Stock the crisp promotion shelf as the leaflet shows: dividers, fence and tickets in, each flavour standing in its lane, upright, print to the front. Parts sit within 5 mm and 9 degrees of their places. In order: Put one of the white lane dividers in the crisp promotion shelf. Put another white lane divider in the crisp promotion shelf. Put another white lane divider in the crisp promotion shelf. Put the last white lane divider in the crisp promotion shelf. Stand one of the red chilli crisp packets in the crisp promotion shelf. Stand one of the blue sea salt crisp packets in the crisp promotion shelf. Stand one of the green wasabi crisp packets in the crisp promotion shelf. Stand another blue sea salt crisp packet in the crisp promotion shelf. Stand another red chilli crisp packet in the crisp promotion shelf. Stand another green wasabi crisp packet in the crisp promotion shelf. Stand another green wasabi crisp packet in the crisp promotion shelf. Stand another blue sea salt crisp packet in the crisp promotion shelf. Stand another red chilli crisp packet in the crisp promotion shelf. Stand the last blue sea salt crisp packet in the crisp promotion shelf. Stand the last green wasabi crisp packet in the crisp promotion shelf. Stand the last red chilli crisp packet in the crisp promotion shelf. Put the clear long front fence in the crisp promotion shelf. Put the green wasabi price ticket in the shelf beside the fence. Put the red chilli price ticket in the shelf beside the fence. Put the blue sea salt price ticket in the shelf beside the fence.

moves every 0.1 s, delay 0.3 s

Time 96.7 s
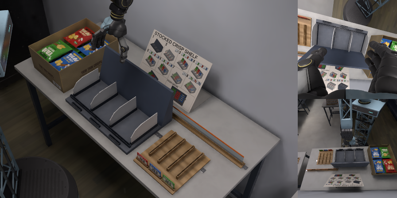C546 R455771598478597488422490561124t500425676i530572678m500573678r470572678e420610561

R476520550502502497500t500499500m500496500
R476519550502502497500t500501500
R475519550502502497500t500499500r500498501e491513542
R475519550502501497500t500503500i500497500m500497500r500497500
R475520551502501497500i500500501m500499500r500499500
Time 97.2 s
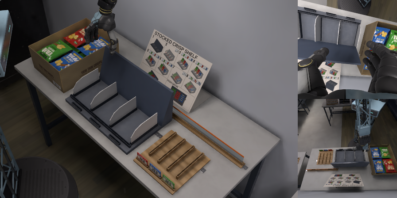C546 R443781623483598490423493564112t500430676i530565678m500565678r470565678e419616580

R476520551502502497500i500501500
R476520550502502497500i500501500m500501500r500501500
R476519550502502497500
R475519550502502497500
R475520550502502497500
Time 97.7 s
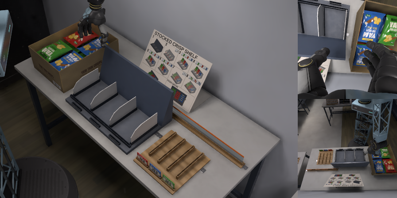C546 R429793655488599494426495567107t500433676i530564678m500564678r470563678e414625604

R476520550502502497500
R476519550502502496500
R475519550502502496500
R475520550502502497500e470525536
R477520549502501497500e471526533
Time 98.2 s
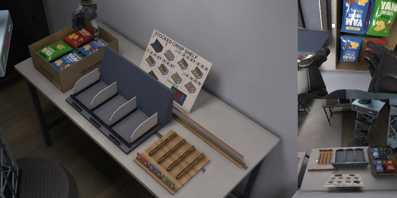C546 R416805683493600496428498570107t500433676i530564678m500564678r470564678e404637625

R478518545502501497500
R481515539502502497500
R486511529
R491507518
R497503508501500499500
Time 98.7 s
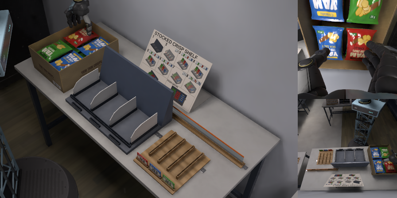C546 R403815710498600499431500572107t500433676i530564678m500564678r470564678e389651644

R499501503
hold
hold
hold
hold
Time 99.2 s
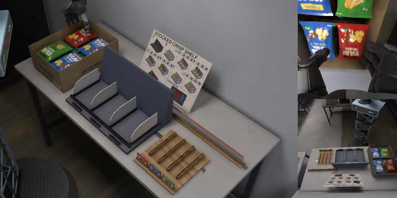C546 R400818717500600500431500573107t500434676i530564678m500564678r470564678e383657650

hold
R504505503502500502500
R508512507505500504500
R514521512508500507500
R517527516510500509500
R518529517510500510500
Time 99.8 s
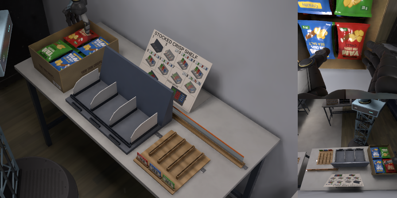C546 R401819718498600502431497572107t500434676i530564678m500564678r470564678e385658649

R515528516510500509500
R508525511507500505500
R501522506504500502500
R496518505
R497515502
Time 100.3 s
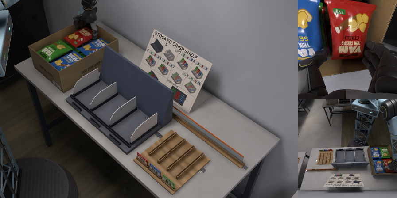C546 R409834727484597517433476570107t500434676i530564678m500564678r470564678e405678641

R499508501
Rt500502500i500498500m500498500r500498500
R503500496i500499500
R507499493501500501500t500506500i500497500m500497500r500496500
R509500491t500502500i500497500m500497500
